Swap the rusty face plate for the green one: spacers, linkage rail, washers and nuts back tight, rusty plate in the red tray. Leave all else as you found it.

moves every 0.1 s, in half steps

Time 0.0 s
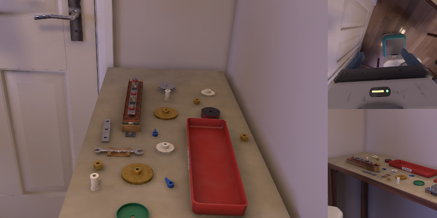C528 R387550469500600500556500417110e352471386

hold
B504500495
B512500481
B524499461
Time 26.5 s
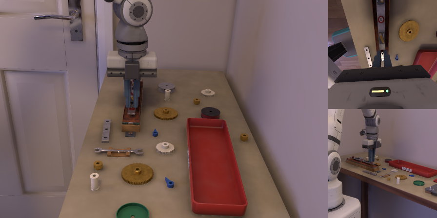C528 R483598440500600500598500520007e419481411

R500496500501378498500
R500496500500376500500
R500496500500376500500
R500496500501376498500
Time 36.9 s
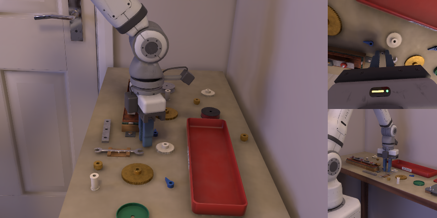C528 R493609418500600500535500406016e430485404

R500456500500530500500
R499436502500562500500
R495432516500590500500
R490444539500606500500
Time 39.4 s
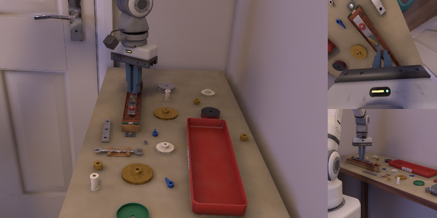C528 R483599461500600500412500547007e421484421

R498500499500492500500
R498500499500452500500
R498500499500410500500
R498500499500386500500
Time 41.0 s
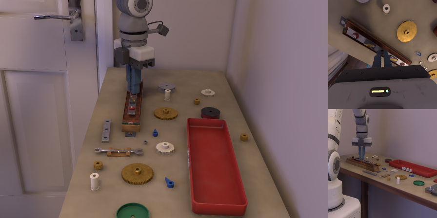C528 R483598461500600500574500433007e421484421

R499500502500384500500
R499500502500384500500
R499500502500382500500
R499500502500382500500
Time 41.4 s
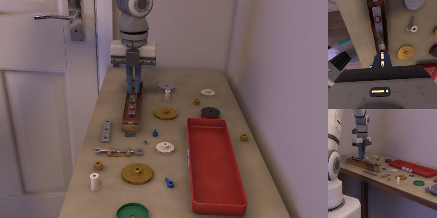C528 R483598461500600500599500511007e421484421

R499500502500382500500
R497500501500382500500
R497500501502382501500
R497500501502382501500
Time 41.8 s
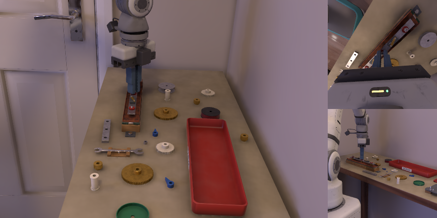C528 R483598461500600500566500575007e421484421

R497500501500382500500
R497500501500382500500
R497500501500390500500
R497500501500428500500
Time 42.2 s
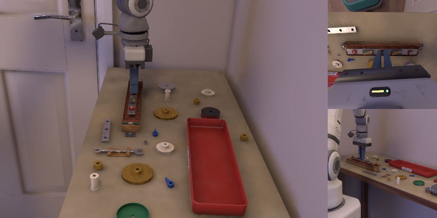C528 R483598461500600500478500598007e421484421

hold
hold
hold
R498500499502506501510
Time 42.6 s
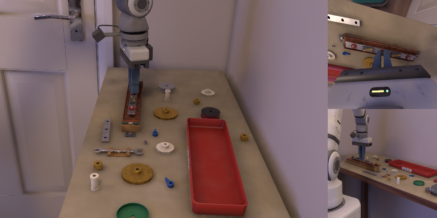C528 R483598461500600500466500594007e421484421

R498500499502516501506
R498500499500538500500
R500500500499564502500
R500498500499592502500
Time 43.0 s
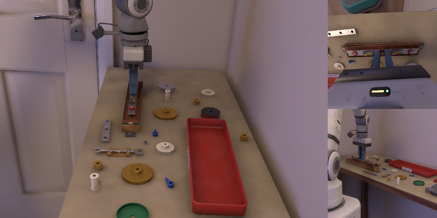C528 R483599461500600500500500600013e421484420

R500498500500612500500
R500500500500620500500
R500500500500624500500
R500500500500624500500
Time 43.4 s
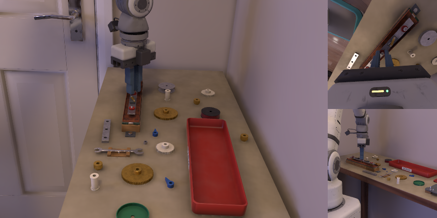C528 R483598461500600500576500564013e421484420

R500500500500624500500
R500500500500624500500
R500500500500624500500
R500500500500624500500
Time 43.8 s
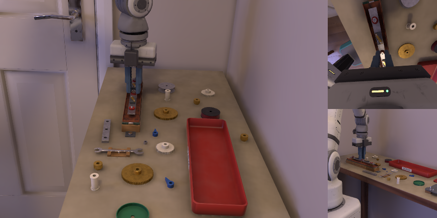C528 R483599461500600500598500481013e421484420

R500498500502624501500
R500500500502624501500
R498500499499624502500
R498500499499622502500
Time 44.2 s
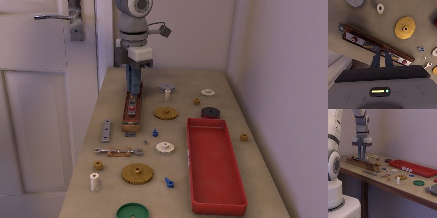C528 R483599461500600500556500417013e421484420

R500498500500622500500
R500500500500624500500
R500500500500624500500
R500500500500624500500
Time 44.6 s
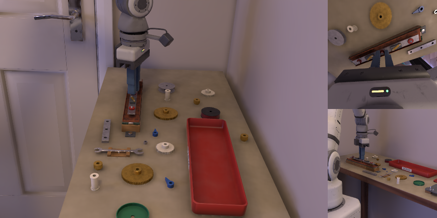C528 R483599461500600500460500408013e421484421

R500498500500624500500
R500500500500624500500
R500500500500624500500
R500500500500624500500
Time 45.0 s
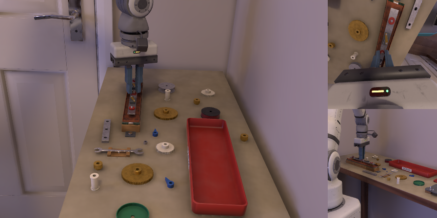C528 R483599461500600500404500474013e421484421

R500498500500616500500
R500500500500574500500
R500500500500528500500
hold
